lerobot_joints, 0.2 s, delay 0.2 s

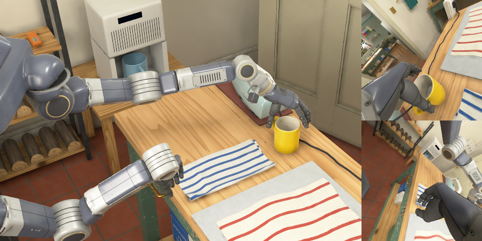R joints -53 53 27 77 17 -112 -81, 407 169 141, 16 10 -98, -48 87 1, 15, tips 15 32 125, 21 62 125, 4 62 125, -12 62 121, -28 65 109. L joints 50 73 -50 31 63 -53 -23, 665 560 97, 11 2 -99, -98 -14 -11, 96, tips 15 10 124, 21 -104 125, 4 -104 125, -13 -105 122, -28 -102 103. Torso joints 600. Camera 813 -798 1192, -27 74 -62, 95 29 -7
{"right_j1.pos": -52.6, "right_j2.pos": 52.6, "right_j3.pos": 26.8, "right_j4.pos": 76.6, "right_j5.pos": 16.9, "right_j6.pos": -112.0, "right_j7.pos": -81.2, "right_grip.pos": 15, "right_thumb_x.pos": 15.1, "right_thumb_y.pos": 32.2, "right_thumb_z.pos": 124.7, "right_index_x.pos": 21.2, "right_index_y.pos": 62.0, "right_index_z.pos": 125.1, "right_middle_x.pos": 3.7, "right_middle_y.pos": 61.6, "right_middle_z.pos": 125.3, "right_ring_x.pos": -12.4, "right_ring_y.pos": 62.3, "right_ring_z.pos": 121.2, "right_little_x.pos": -27.7, "right_little_y.pos": 64.6, "right_little_z.pos": 108.9, "left_j1.pos": 49.6, "left_j2.pos": 72.7, "left_j3.pos": -50.4, "left_j4.pos": 31.1, "left_j5.pos": 62.8, "left_j6.pos": -52.5, "left_j7.pos": -22.9, "left_grip.pos": 100, "left_thumb_x.pos": 14.5, "left_thumb_y.pos": 10.1, "left_thumb_z.pos": 123.6, "left_index_x.pos": 21.0, "left_index_y.pos": -104.0, "left_index_z.pos": 124.7, "left_middle_x.pos": 4.3, "left_middle_y.pos": -104.2, "left_middle_z.pos": 125.4, "left_ring_x.pos": -12.8, "left_ring_y.pos": -104.8, "left_ring_z.pos": 121.9, "left_little_x.pos": -27.6, "left_little_y.pos": -101.7, "left_little_z.pos": 103.4, "t1.pos": 599.7}

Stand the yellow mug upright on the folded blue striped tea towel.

{"right_j1.pos": -52.6, "right_j2.pos": 52.5, "right_j3.pos": 26.8, "right_j4.pos": 76.6, "right_j5.pos": 16.9, "right_j6.pos": -112.0, "right_j7.pos": -81.2, "right_grip.pos": 15, "right_thumb_x.pos": 15.3, "right_thumb_y.pos": 32.2, "right_thumb_z.pos": 124.8, "right_index_x.pos": 21.3, "right_index_y.pos": 62.1, "right_index_z.pos": 125.2, "right_middle_x.pos": 3.7, "right_middle_y.pos": 62.4, "right_middle_z.pos": 125.1, "right_ring_x.pos": -12.4, "right_ring_y.pos": 62.2, "right_ring_z.pos": 121.2, "right_little_x.pos": -27.6, "right_little_y.pos": 64.5, "right_little_z.pos": 108.9, "left_j1.pos": 49.0, "left_j2.pos": 72.0, "left_j3.pos": -51.7, "left_j4.pos": 28.9, "left_j5.pos": 64.6, "left_j6.pos": -50.1, "left_j7.pos": -24.6, "left_grip.pos": 100, "left_thumb_x.pos": 14.6, "left_thumb_y.pos": 10.3, "left_thumb_z.pos": 123.6, "left_index_x.pos": 20.6, "left_index_y.pos": -103.7, "left_index_z.pos": 124.5, "left_middle_x.pos": 3.8, "left_middle_y.pos": -103.5, "left_middle_z.pos": 125.9, "left_ring_x.pos": -12.3, "left_ring_y.pos": -105.4, "left_ring_z.pos": 121.6, "left_little_x.pos": -28.0, "left_little_y.pos": -102.3, "left_little_z.pos": 102.7, "t1.pos": 600.0}
